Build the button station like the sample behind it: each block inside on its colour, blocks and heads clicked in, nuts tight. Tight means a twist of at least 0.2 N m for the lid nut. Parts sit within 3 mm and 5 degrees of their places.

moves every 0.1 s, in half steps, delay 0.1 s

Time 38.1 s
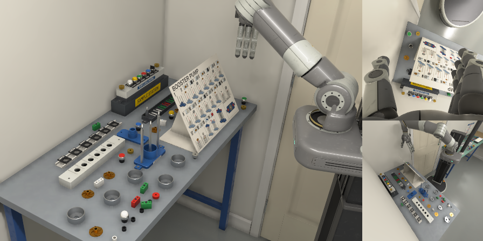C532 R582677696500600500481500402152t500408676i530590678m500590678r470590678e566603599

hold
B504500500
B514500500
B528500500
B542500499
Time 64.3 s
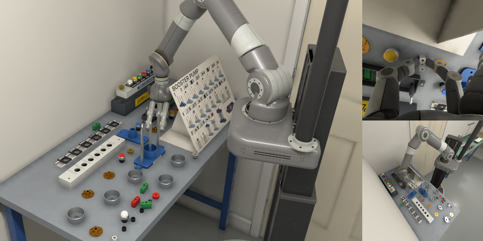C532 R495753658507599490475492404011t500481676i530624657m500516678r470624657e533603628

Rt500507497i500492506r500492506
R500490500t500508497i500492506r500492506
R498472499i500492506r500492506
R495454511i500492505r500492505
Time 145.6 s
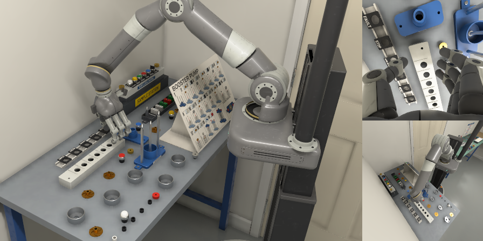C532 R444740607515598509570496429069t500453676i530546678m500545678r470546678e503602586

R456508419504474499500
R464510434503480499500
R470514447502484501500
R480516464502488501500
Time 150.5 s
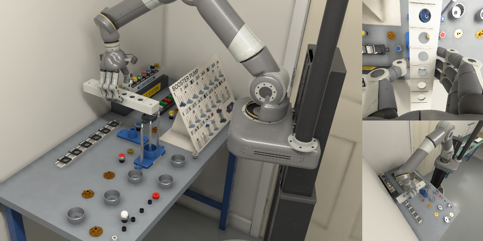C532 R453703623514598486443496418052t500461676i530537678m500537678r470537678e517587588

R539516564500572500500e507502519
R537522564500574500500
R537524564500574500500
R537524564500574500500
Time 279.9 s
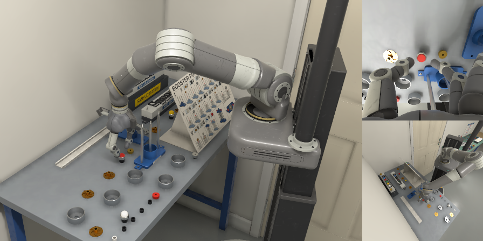C532 R457746588502600504550495587038t500468676i530622659m500529678r470625657e503615524

R500524500
R499522502
R499518502
R500512500
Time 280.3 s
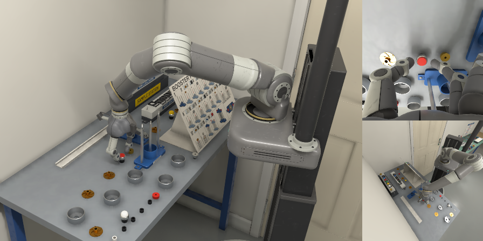C532 R457751588502600504550495587038t500468676i530622659m500529678r470625657e501618524

hold
R500502500
hold
hold
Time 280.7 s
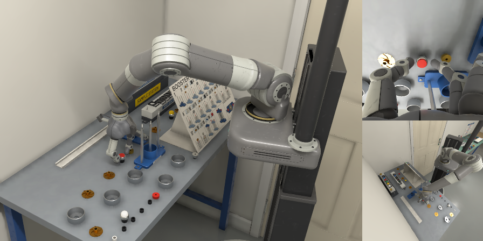C532 R457752588502600504550495587038t500468676i530622659m500529678r470625657e500619525

hold
Rt500504500i500502498m500496500
Rt500505500
Rt500505500m500495500
Rt500505500i500503497m500495500
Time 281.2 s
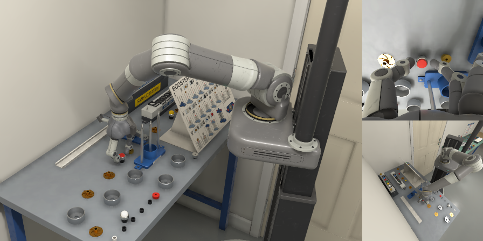C532 R457752588502600504550495587033t500470676i530622660m500527678r470625657e500619525

Rt500505500m500496500
Rt500505500m500495500
Rt500501500m500499500
Rt500503499i500502498m500493498r500498501
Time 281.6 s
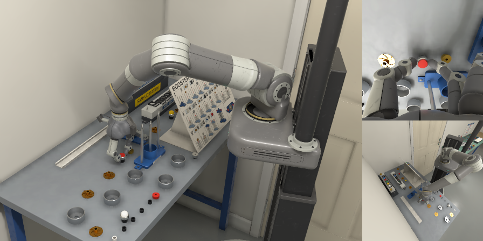C532 R457752588502600504550495587025t500475676i530621660m500523678r470625657e500619525

Rt500507497i500498501m500488495r500494505
Rt500509496i500494504m500485494r500493506
R502496501t500509497i500493505r500492506
R502482501t500510497i500496503r500492506e506494494
R500464506500502500500i500499501r500492506
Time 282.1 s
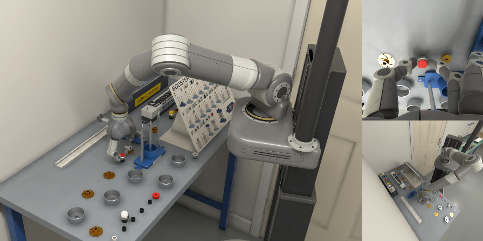C532 R457752588502600504550495587022t500476675i530611668m500521677r470618663e500619525

R502454528498508499500i500501500r500492505
R507450559498514499500r500492505
R509456591501520498500r500492505
R512462610500526500500i500497501r500492505
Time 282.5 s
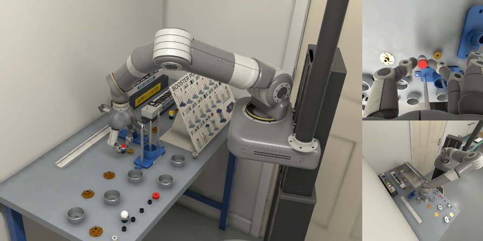C532 R458743595502600504555496584022t500476675i530608670m500521677r470607670e501614527

R515468620500528500500i500496502r500492504
R520470624500530500500i500495503r500495502e473510573
R522478624500530500500i500493503r500497501
R525486623500530500500r500496501
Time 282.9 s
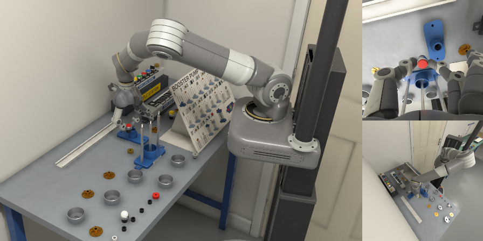C532 R461735620503600503571496570022t500476675i530605672m500521677r470598675e496614542

R531488623500530500500
R537490623502530501500i500495502r500498501
R542490620502530501500
R548492615500530500500e494526586
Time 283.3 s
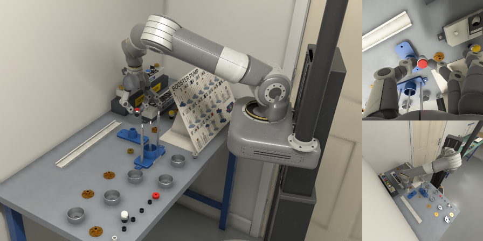C532 R468733647504600502585496552022t500476675i530598675m500521677r470594676e492618562

R552494615500530500500e498530587
R557498614502530501500
R560504611502530501500
R563508607502530501500
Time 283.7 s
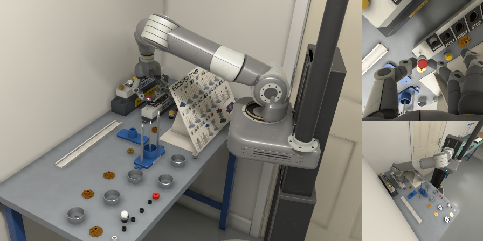C532 R479731673505600501595495531022t500476675i530595676m500521677r470595676e491624582

R561508601502528501500
R558508589502526501500
R550508574502522501500
R540508559502516501500
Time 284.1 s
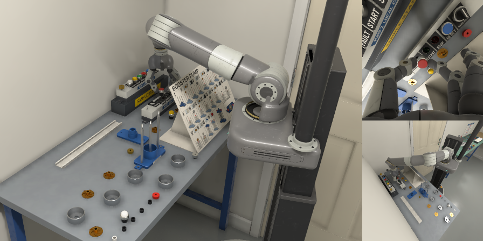C532 R492733695505600500599495510022t500476675i530595676m500521677r470595676e495631602

R524510537502510501500
R512514521502506501500
R505512510e500516508
R505506506
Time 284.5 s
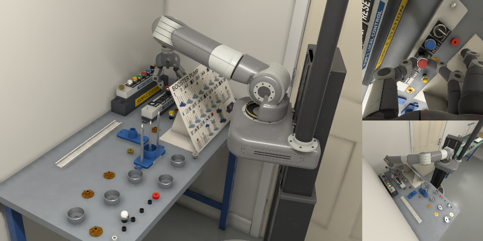C532 R499736704505600500600495501022t500476675i530595676m500521677r470595676e499635610

hold
R500500500500500500500
hold
hold
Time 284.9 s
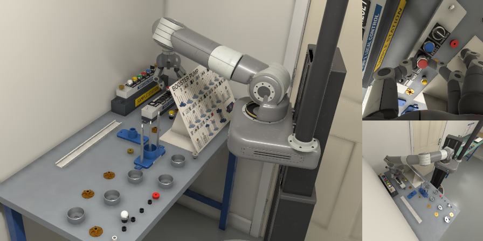C532 R499737705504600500600496500022t500476675i530595676m500521677r470595676e499636611

R498500499499500497500
R498502499
R496504501499500497500
R496504501497500497500
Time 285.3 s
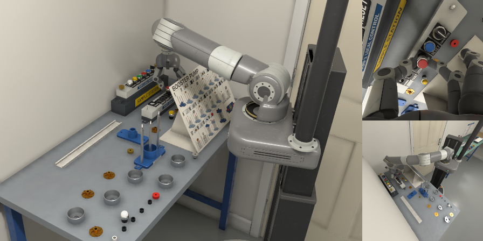C532 R499737705506600500600494500022t500476675i530595676m500521677r470595676e499637611

R496506501
R500508500
R500510500
R500508500
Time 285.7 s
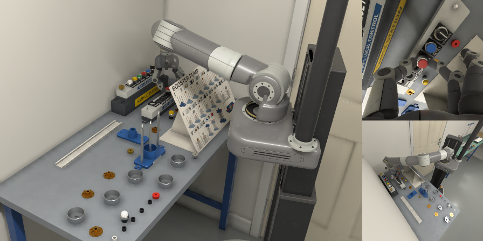C532 R498739705507600498600493500022t500476675i530595676m500521677r470595676e499639612

R500506500
hold
hold
R501498498t500512496i500502500m500482494r500501499
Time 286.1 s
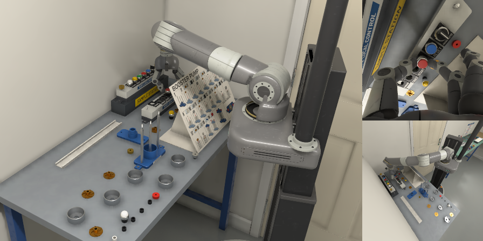C532 R498740705507600498600493500022t500476675i530595676m500521677r470595676e499639613

Rt500519493i500503499m500472488r500503499
R501502498t500523490i500502499m500466484r500502499
R501506498i500499500r500501500
R500510500r500498501
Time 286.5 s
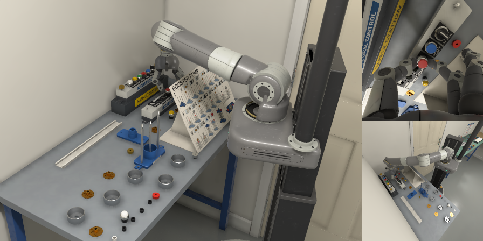C532 R498740705507600498600493500021t500477675i530597675m500521677r470597675e499639612

R500514500i500498501m500466484
R501516498
R501518498
hold
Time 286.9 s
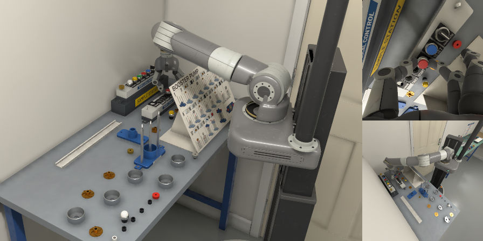C532 R498741705507600499600493500021t500477675i530595676m500521677r470596676e499640613

hold
hold
R500504500t500511496m500482493
R500502500t500500501m500499500
Rt500499500m500501500
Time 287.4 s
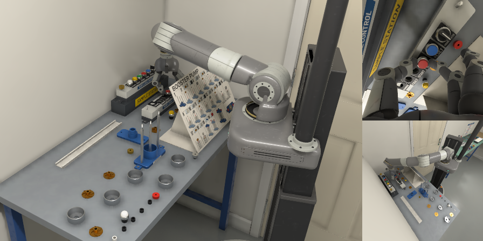C532 R498742705507600498600493500021t500477675i530595676m500522677r470596676e499641613

R501500498t500497500m500502500
Rt500497500m500503500
Rt500497500
hold
R500496500
R500490500
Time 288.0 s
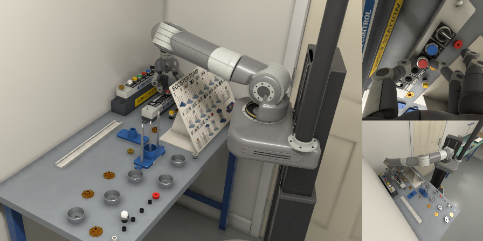C532 R498742705507600498600493500030t500473675i530595676m500526678r470595676e499640613

R500484500t500499500i500511494m500501500r500511494
R500476500t500498500i500519489m500502500r500519489
R500472500i500520488r500520488
R500480500i500518488r500517488
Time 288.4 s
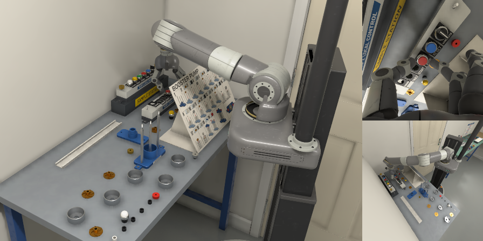C532 R498738705507600498600493500032t500471675i530608669m500527678r470609669e499638612

Ri500512491r500511491
Ri500508494r500508494
Ri500504496
Rt500503500i500503498m500497500r500503498
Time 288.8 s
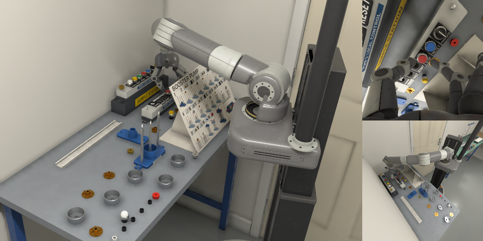C532 R498736705507600498600493500034t500470675i530623658m500528678r470623658e499637612

R502498501t500504500m500496500
Rm500496500
Rt500504500m500496500
R503500499t500504500m500496500
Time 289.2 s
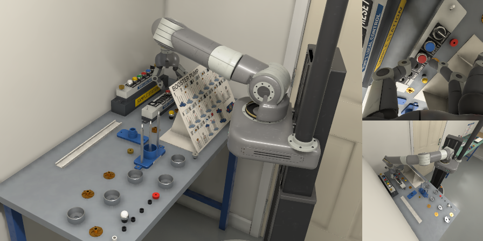C532 R499736705507600498600493500027t500474675i530623659m500524678r470624657e499637612

R503500499503500499500m500496500
Rt500504500m500496500
Rt500504500m500496500
R502502501m500496500
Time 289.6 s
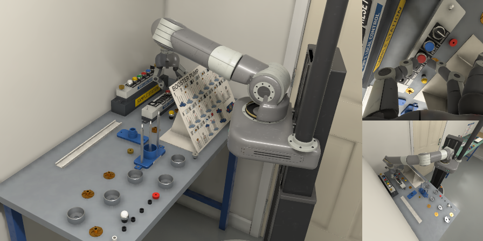C532 R499736705508600499600492500018t500478675i530623659m500520678r470624657e499637611

Rt500504500m500496500
Rm500496500
R501500498t500504500m500496500
Rm500496500
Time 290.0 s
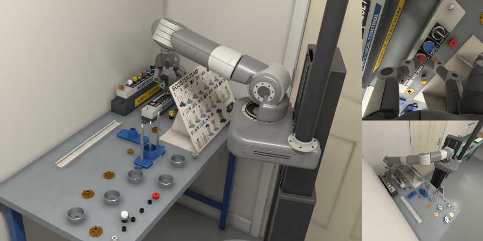C532 R499736705508600499600492500010t500482675i530623659m500515678r470624657e499637611

Rt500504500m500496500
R500502500m500496500
R500506500t500504500m500496500
R501510498m500496500
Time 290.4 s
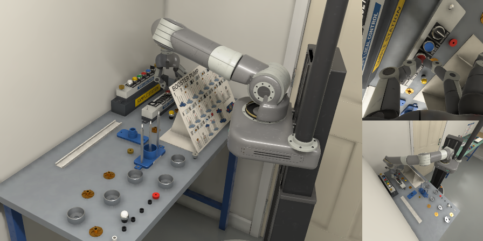C532 R499737705508600499600492500001t500486675i530623659m500510678r470624657e498637611

R501514498t500501500
R503520499501500498500t500511495i500500499m500481490r500499501
R505528497t500523487i500497503m500463476r500495504
R505536497t500534480i500493505m500450462r500491507
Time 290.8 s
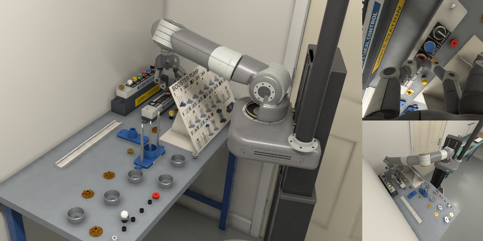C532 R499738704508600500600492500000t500486675i530621660m500510678r470624658e498637611

R505542497i500493506m500451463r500492507
R505548497t500534480i500492506r500492506
R505550497i500492505r500492506
Rt500532481i500492505m500449462r500492505
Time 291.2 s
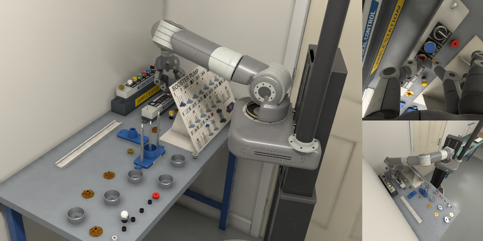C532 R499739704507600501600493501000t500487674i530612667m500510678r470613666e498638611

Ri500493504r500492505
Ri500492504r500493504
R503540497m500450462r500494503
R505530497t500521488i500502499m500463475r500502499e495520496
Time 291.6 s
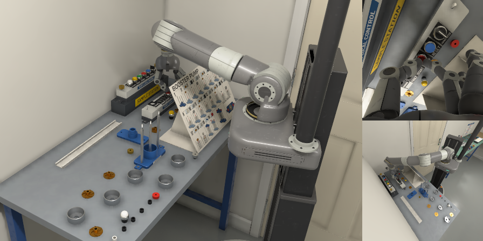C532 R499739704507600501600493500000t500487674i530602673m500510678r470604672e498638611

R505516497t500499498i500514491m500493493r500514490
R505502497t500483501i500519487m500516499r500516489
R503484497t500480502i500516489m500521500r500515489
R501466498t500478503i500511491m500522503r500511492
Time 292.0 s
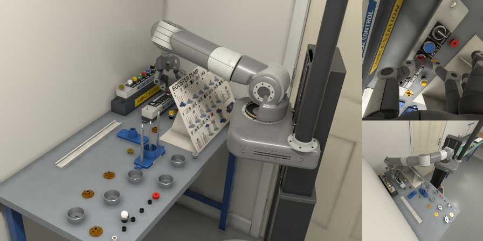C532 R500739704508600500600492500011t500481674i530616664m500515676r470616664e498638611

R498452499t500490502i500506495m500510502
R497436501t500497501m500502501
R497416503t500501500r500501499
R499394502500498500500i500505496
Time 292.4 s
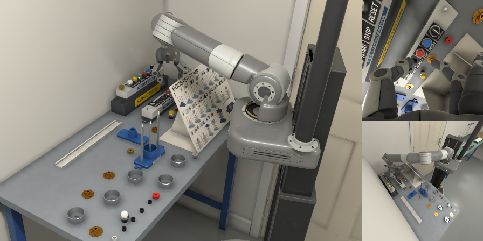C532 R499726704508600500600492500040t500467676i530621660m500530678r470623659e499632609

R504382499498492499500e518442491
R515376498496484499500t500501500i500502498e523438493
R529380494496474499500
R557398491494456498500
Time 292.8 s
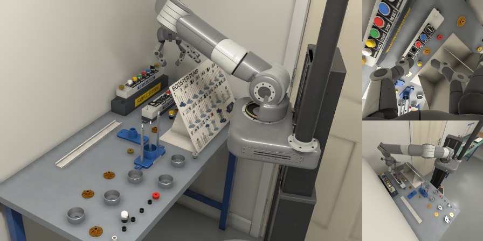C532 R501701704508600500599492509038t500468676i530625657m500530678r470623659e502619607

R582420486492440500500
R595448485490432499500
R597470484490426497500
R594484487492424493500
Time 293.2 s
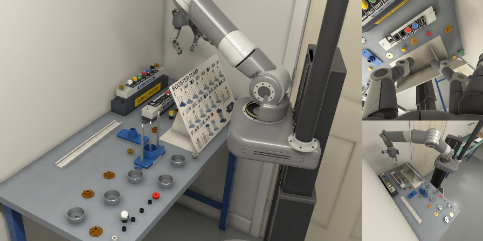C532 R519685701509600499584493553038t500468676i530624657m500530678r470623659e513601605

R591488491494426494500
R589492496494426492500
R587494502494424492500
R584498505497426491500e544468501
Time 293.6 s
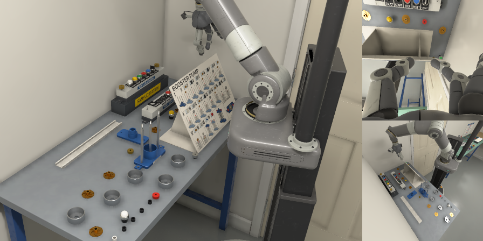C532 R539683699514599501541493591038t500468676i530624657m500530678r470623659e525588604

R585504510499426491500e542472500
R584510513499426489500
R586514518501426490500
R587522523503426490500
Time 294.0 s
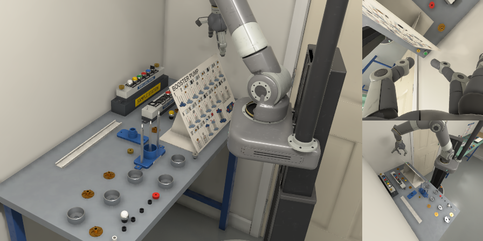C532 R558684702518598509485494599038t500468676i530624657m500530678r470623659e535581604

R588530525503426490500
R585544529504428493500
R581558529504432495500
R571578526506442495500
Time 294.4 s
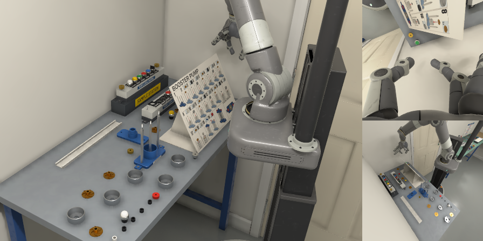C532 R577692708515597520434495575038t500468676i530624657m500530678r470623659e548577609

R557600524505452497500
R543616517503464497500
R531624514503474497500
R520620510504480499500
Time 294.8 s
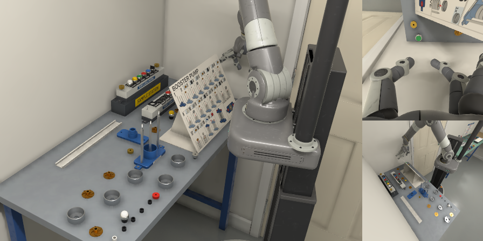C532 R589715713510596526413496549038t500468676i530624657m500530678r470623659e560582622

R513612506504486501500
R511596504503490499500
R507580504503492499500
R503560503502494501500
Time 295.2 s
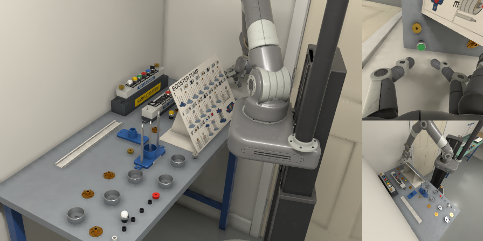C532 R592737715509596528408497539038t500468676i530624657m500530678r470623659e568592635

R504542501502496501500
R502522501
R498508499
hold
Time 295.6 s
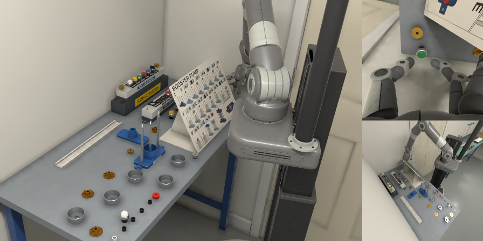C532 R592745716508595529407496536038t500468676i530624657m500530678r470623659e573598640

hold
R501508498
R501516496
R501524498
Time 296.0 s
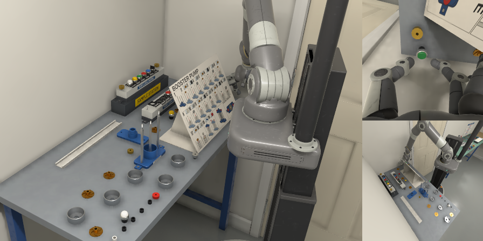C532 R592746715508595530407496536038t500468676i530624657m500530678r470623659e573598641

R501526498
R500522500
R500516500
R501512498
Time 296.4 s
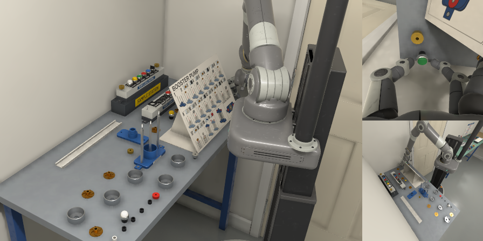C532 R592751715508595530407496536038t500468676i530624657m500530678r470623659e574601643

R501508498
hold
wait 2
Rt500505500m500494500
hold
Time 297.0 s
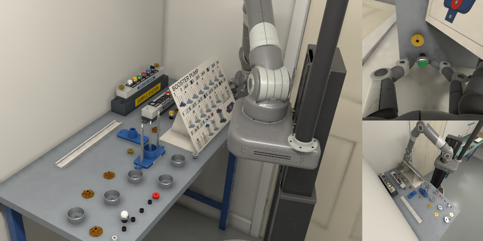C532 R593753715507595530407496536038t500468676i530624657m500530678r470623659e575603644

Rt500505500m500494500
Rt500505500m500494500
Rt500505500m500494500
Rt500501500m500498500
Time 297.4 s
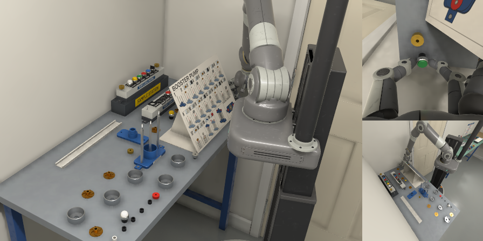C532 R593753715507595530407496536026t500473676i530624657m500523678r470623659e575603644

Rt500504498i500498501m500493497r500500499
Rt500507497i500493506m500488495r500497503
Rt500510497i500492506m500485494r500493506
Ri500492506r500492506
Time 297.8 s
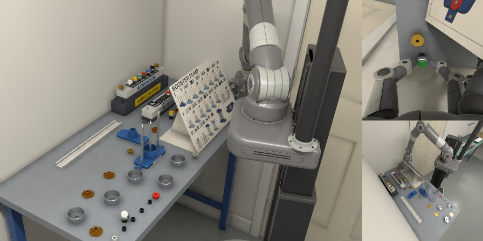C532 R593753715507595530407496536024t500474676i530622659m500521678r470620661e575603644

R498490499t500510497i500492506r500491506
R498472499i500492505m500485495r500493505
R498448499500502500500i500492505r500492505
R499428497499504502500i500492505r500492505e478456464
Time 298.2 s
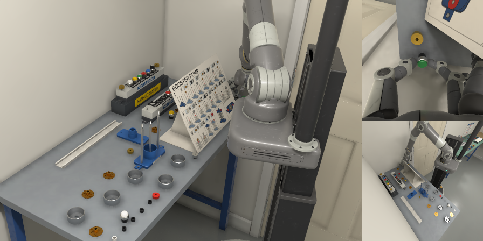C532 R592750715507595530407496536023t500475676i530612667m500521678r470611668e574601643

R496408499499504502500i500492505
R494390498500506500500i500492505r500495503
R489380496498508499500i500491504r500496502
R481378494497512501500
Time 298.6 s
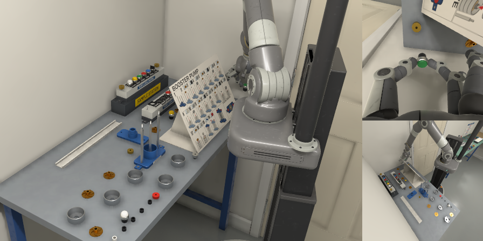C532 R592730715508595530408495539023t500475676i530602673m500521678r470603673e569589632

R473380494500520500500
R461382492500530500500i500498501r500497501e452460431
R445396487498540499500e454468438
R438416483499546497500e451482449
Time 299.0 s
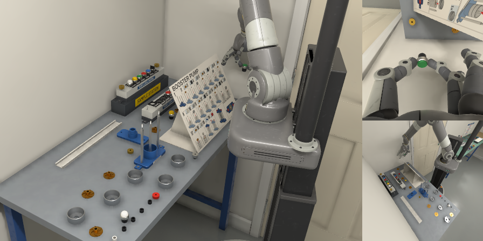C532 R585704713511595529415494552023t500475676i530595675m500521678r470599675e560578617

R433432481499552497500r500497501e442494457
R423444478499558497500
R414452473499564497500
R406462467499570497500
